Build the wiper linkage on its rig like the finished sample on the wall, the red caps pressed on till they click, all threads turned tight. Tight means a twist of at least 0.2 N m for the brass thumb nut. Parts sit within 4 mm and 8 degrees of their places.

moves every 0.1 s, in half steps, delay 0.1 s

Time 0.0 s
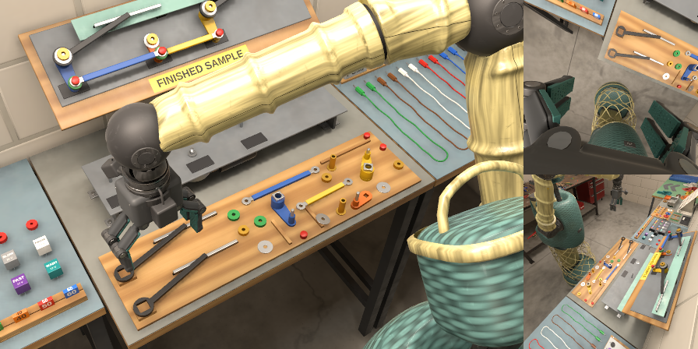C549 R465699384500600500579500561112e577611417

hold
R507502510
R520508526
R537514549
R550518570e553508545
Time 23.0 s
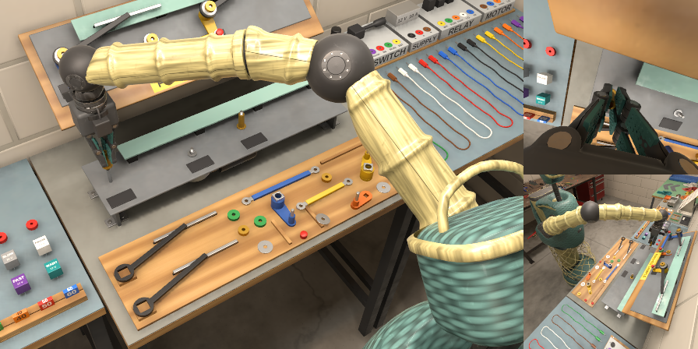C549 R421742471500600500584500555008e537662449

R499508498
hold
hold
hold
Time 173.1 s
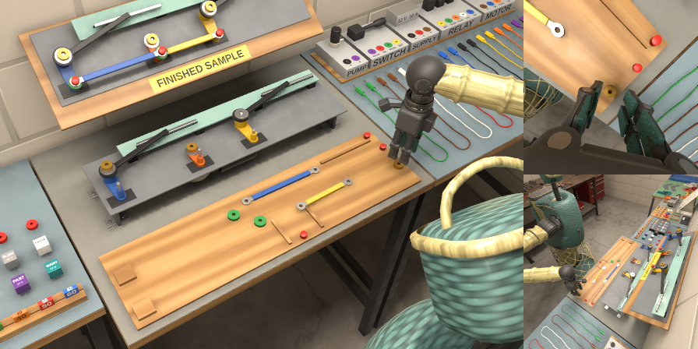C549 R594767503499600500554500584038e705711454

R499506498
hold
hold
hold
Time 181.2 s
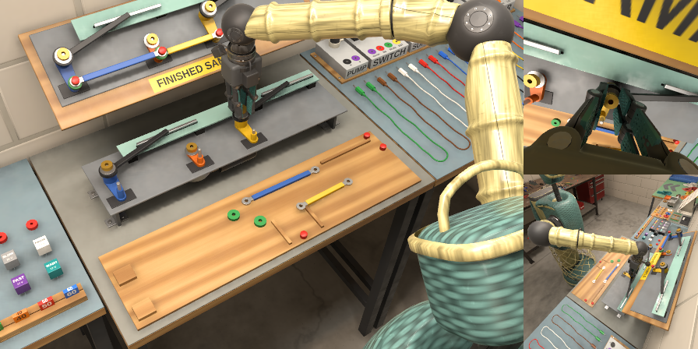C549 R494747518500600500584500555021e603659476

R499498498500500500510
hold
hold
hold
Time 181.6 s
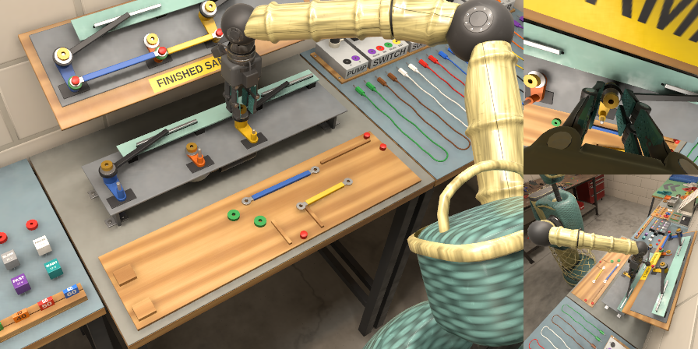C549 R494747518500600500584500554032e602659475

R500502500
R505506502
R509508505
R499506518
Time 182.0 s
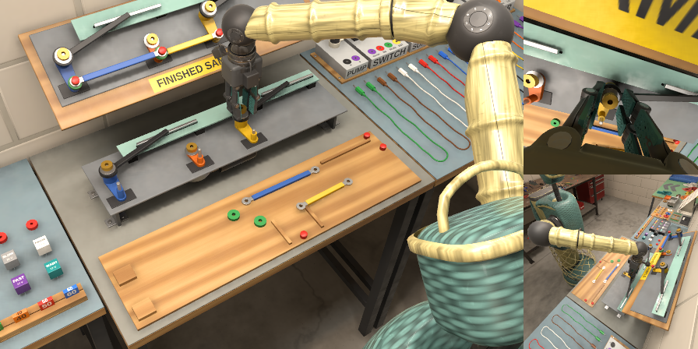C549 R494748519500600500584499554032e603660476

R485502526
R477500517500500500500
R479500496
R496500476
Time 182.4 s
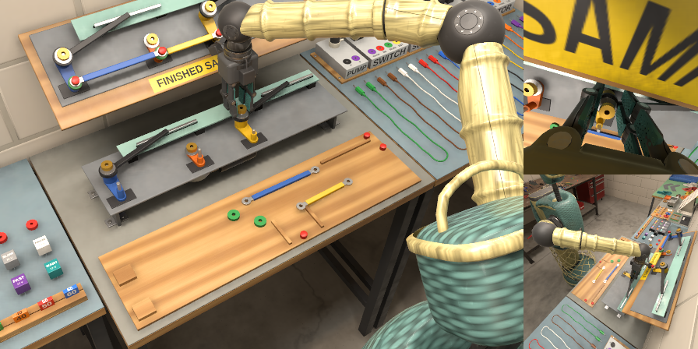C549 R491749522500600500584500555032e598661476

R512498464
R521498458e531488497
R521498462e534492498
R522498481
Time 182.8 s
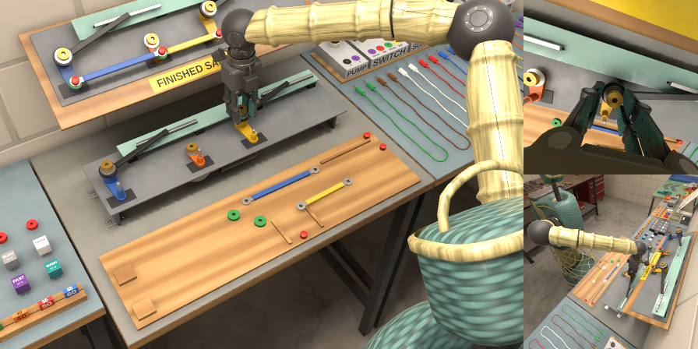C549 R494749516500600501584499554033e603659475

R518498501
R503498521
R486500532
R478500538
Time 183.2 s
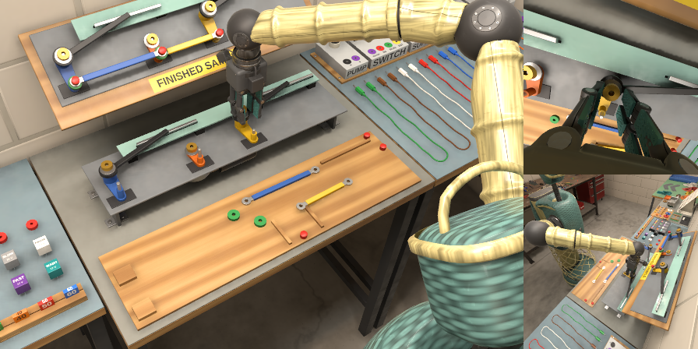C549 R496748516500600500584500555033e606659475

R477500537
R479500518e476512504
R478500494e483506501
R493498475
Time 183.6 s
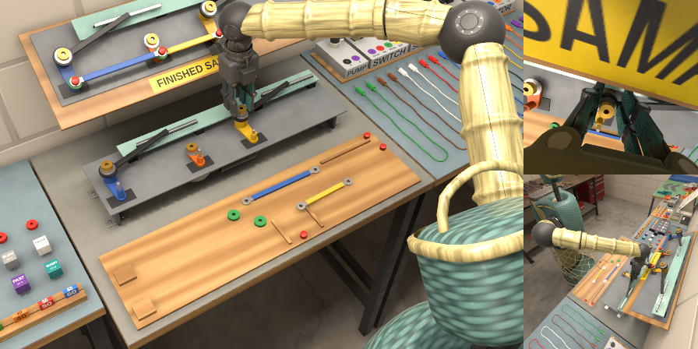C549 R491749521500600500584500555032e599662476

R512498464
R521498458
R522498462
R522496481
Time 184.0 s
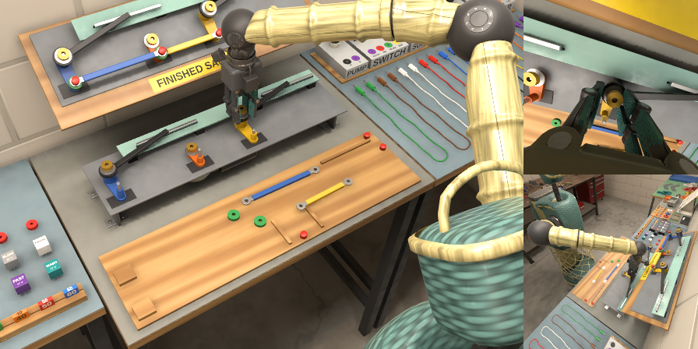C549 R494749516500600501584500554033e602659475

R520496500
R505498522e503512507
R487502534e483520510
R476502539
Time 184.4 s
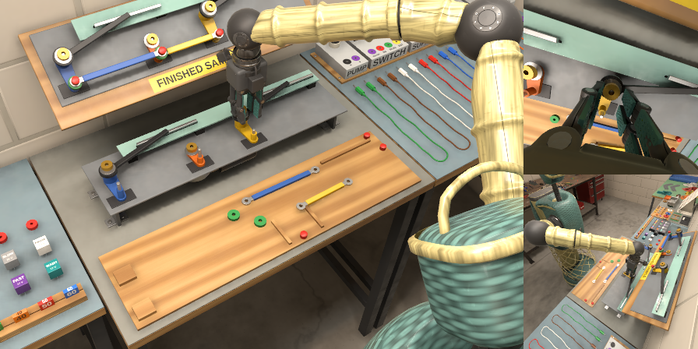C549 R496748516500600500584500555033e606658475

R477502537
R479500516
R481500495
R493500475
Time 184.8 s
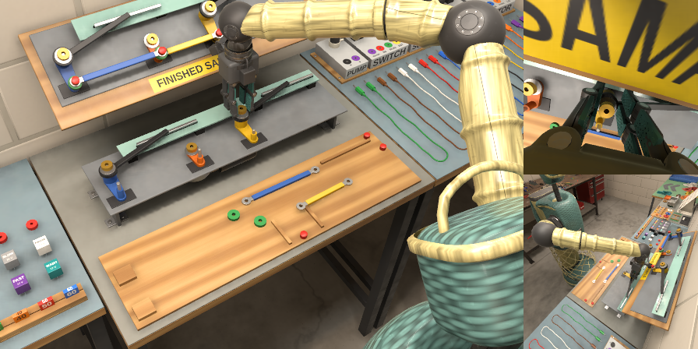C549 R491749522500600500584500555032e600661476

R511498465
R521498458e531488497
R522498462e534490498
R522498481e529496500
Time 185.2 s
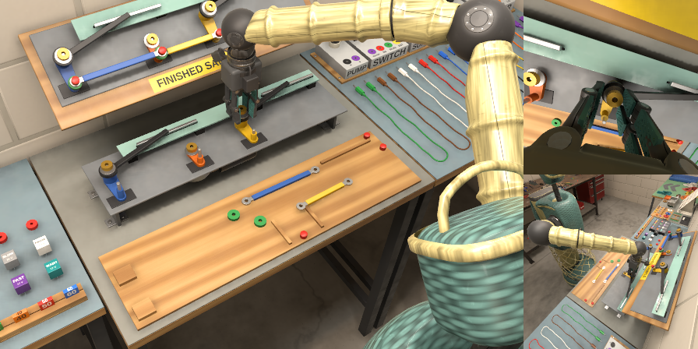C549 R494749516500600501584500554033e602659475

R518498501
R503498521
R487500530
R488500523
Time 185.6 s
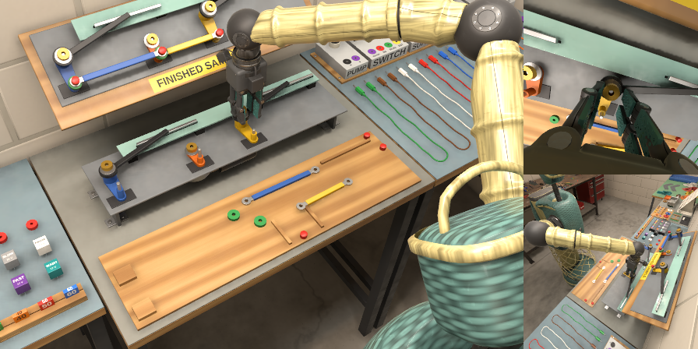C549 R496748516500600500584500555032e606659475

R496500511
R503500503
R503500501
hold
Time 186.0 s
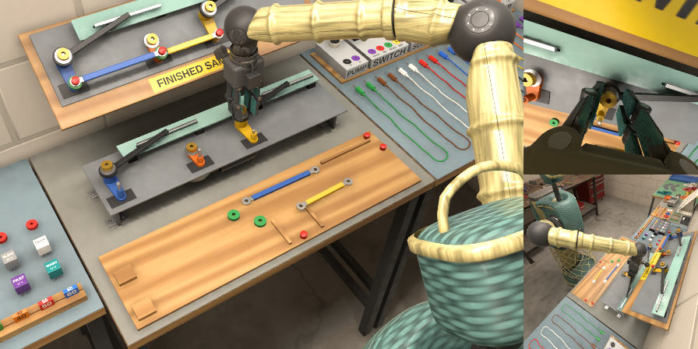C549 R495749518500600500584500555032e603660476

hold
R492498517
R482498530
R475498518
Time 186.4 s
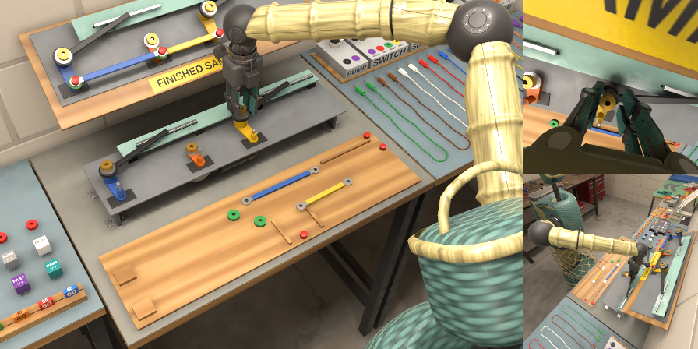C549 R494749520500600500584500555032e602660476

R479500496e482504499
R496498476e504498498
R515498465
R521498458
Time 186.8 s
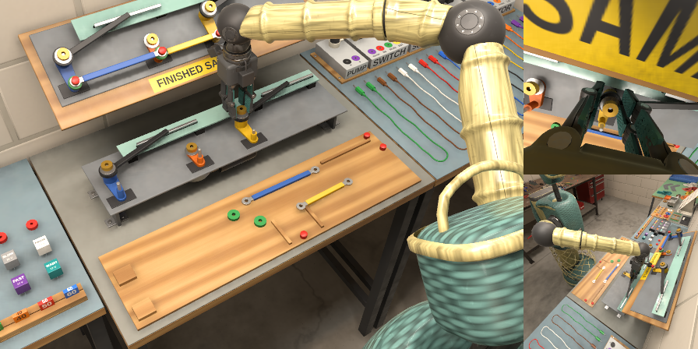C549 R492749518500600500584500555032e601660475

R520498461
R520498480
R521498502
R505498522e506512508
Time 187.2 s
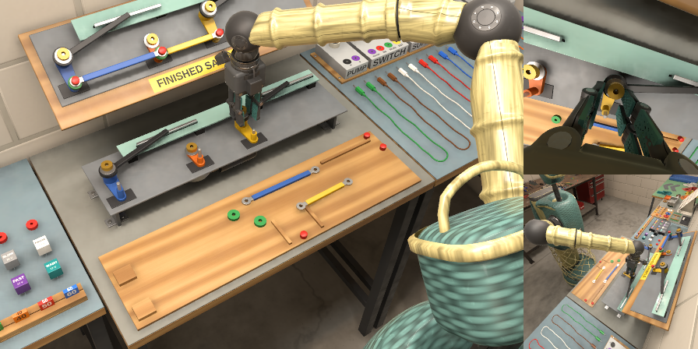C549 R497748514500600501584500555032e606658475

R486500532
R478500538
R479500536
R479498516
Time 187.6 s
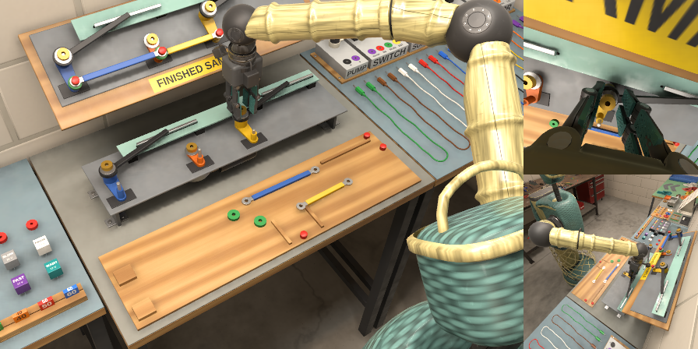C549 R493749520500600500584500555033e602660476

R479498498
R494500476
R511500465e523490497
R521498458e532490499
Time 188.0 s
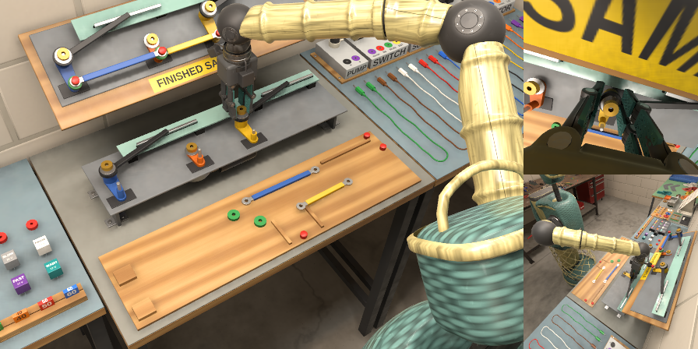C549 R492749518500600500584499554032e601660475

R522498462
R522498481
R518498501
R503498523
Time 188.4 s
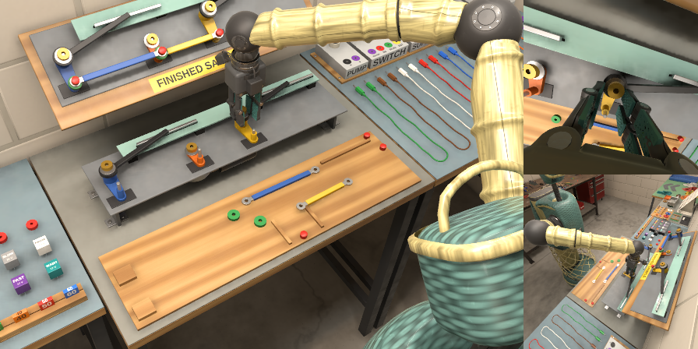C549 R496748514500600501584500555032e605658475

R487500534
R478500538
R477500537e470518507
R479500516
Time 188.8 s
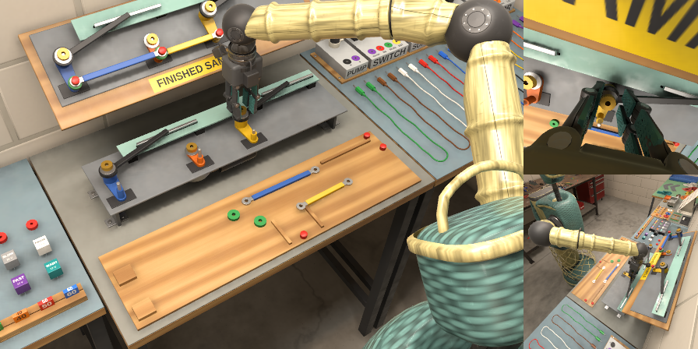C549 R493748521500600500584500555032e602660476

R480500494
R493500475
R512498464
R521496458
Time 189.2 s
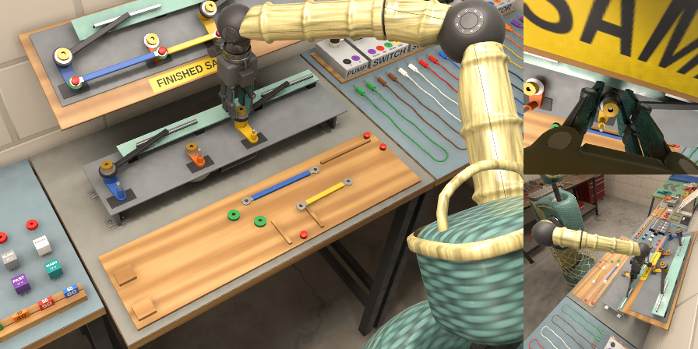C549 R492749520500600500584499554033e599660476

R522496462e533490496
R520496480
R520496500
R504498520
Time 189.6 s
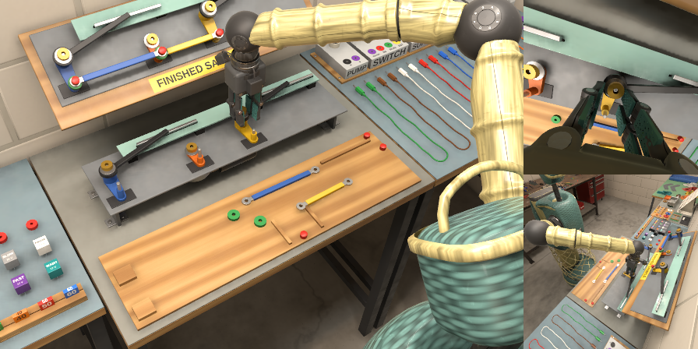C549 R496748514500600501584500555032e605658475

R486502532
R476502539
R477500537e471518508
R479500516
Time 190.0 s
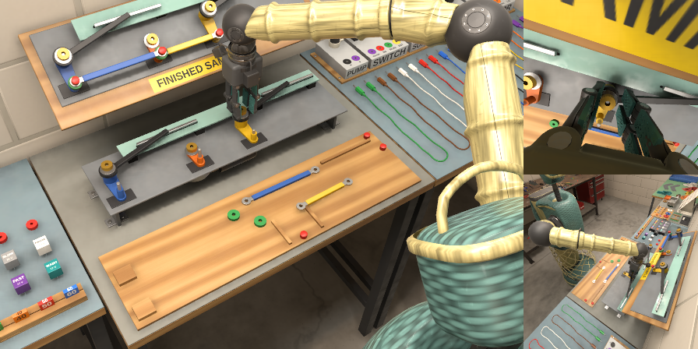C549 R493748521500600500584500555032e602660476

R481500495
R493500475
R510498467
R512498473
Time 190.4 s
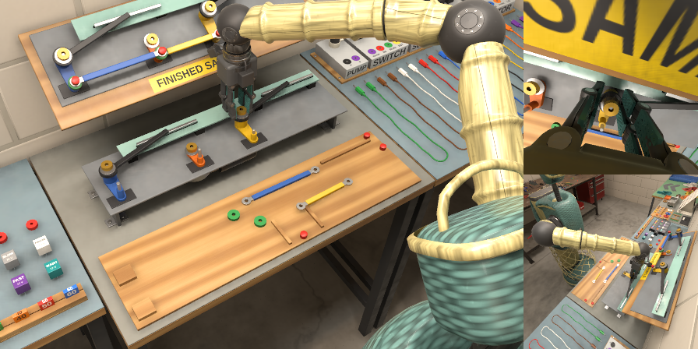C549 R492749520500600500584499554033e599661476

hold
hold
hold
hold
R507498482
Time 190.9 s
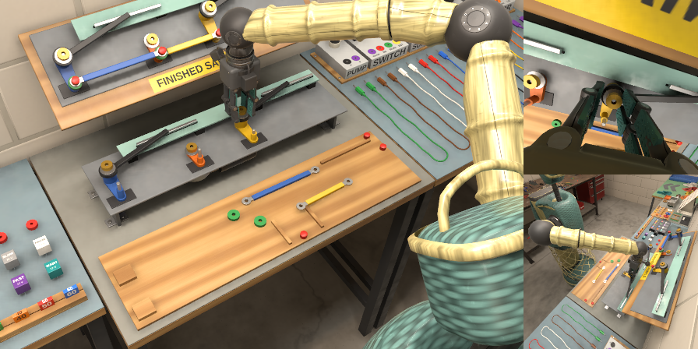C549 R493749517500600500584499554032e601659475

R517498469
R523498479e529498500
R520496500e522506506
R503498523e502510505
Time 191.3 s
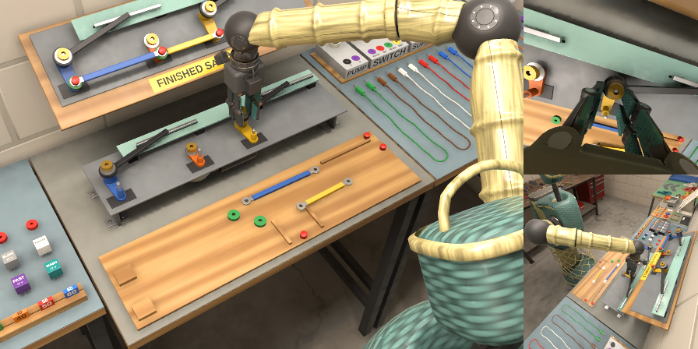C549 R496748514500600501584499555032e605658475

R484500533e479514507
R478502538
R479502538
R478500519
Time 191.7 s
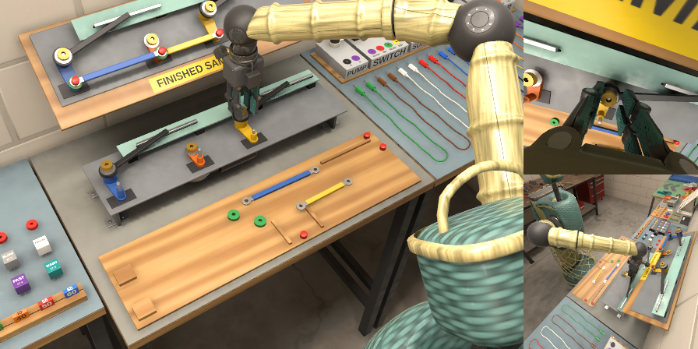C549 R494748519500600499584500555032e603660476

R478500499
R492502477
R512498464
R522498455e533488496
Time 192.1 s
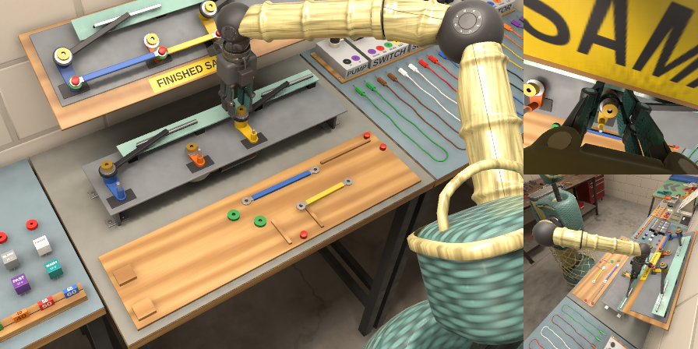C549 R491749521500600500584500554033e599660476

R523496459
R523498477
R520498500
R504498520
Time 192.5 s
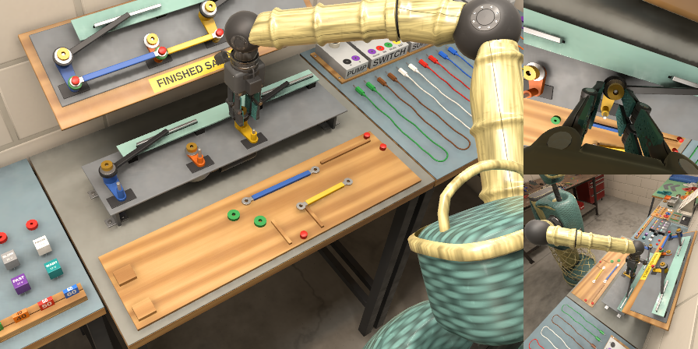C549 R496749514500600501584499555032e605658475

R487500534
R477502541
R475502537e470518507
R478500519e476514506
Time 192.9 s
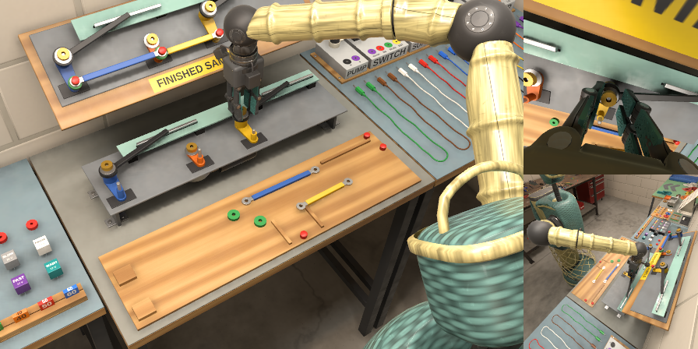C549 R494748519500600500584500555032e602660476

R478500499
R494500476
R512498464
R522498455
